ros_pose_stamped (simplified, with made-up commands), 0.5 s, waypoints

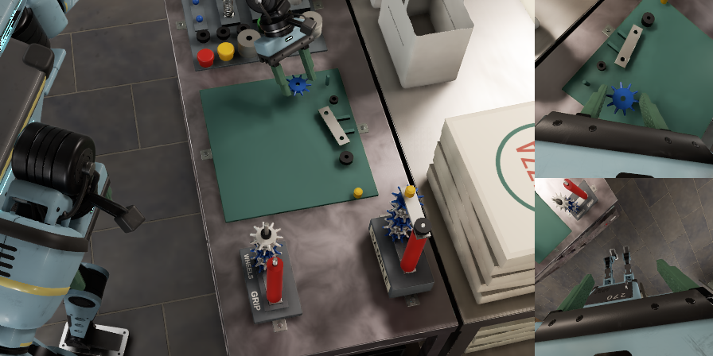R 336 -144 403, 0 0 -100, 0 -100 0, 110. L 517 456 49, 41 -35 -84, -64 -76 0, 57. Base. Camera 658 -548 1334, -10 51 -86, 98 21 0
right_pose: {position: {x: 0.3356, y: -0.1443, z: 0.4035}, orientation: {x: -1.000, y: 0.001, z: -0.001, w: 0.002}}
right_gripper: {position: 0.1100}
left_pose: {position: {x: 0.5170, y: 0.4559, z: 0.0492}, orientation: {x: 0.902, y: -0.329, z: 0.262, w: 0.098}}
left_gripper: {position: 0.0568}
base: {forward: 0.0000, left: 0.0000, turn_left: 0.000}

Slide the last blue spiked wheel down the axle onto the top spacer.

right_pose: {position: {x: 0.3359, y: -0.1448, z: 0.4032}, orientation: {x: -1.000, y: 0.001, z: 0.000, w: 0.002}}
left_pose: {position: {x: 0.5193, y: 0.2738, z: 0.1308}, orientation: {x: 0.860, y: -0.427, z: 0.248, w: 0.127}}
left_gripper: {position: 0.0472}
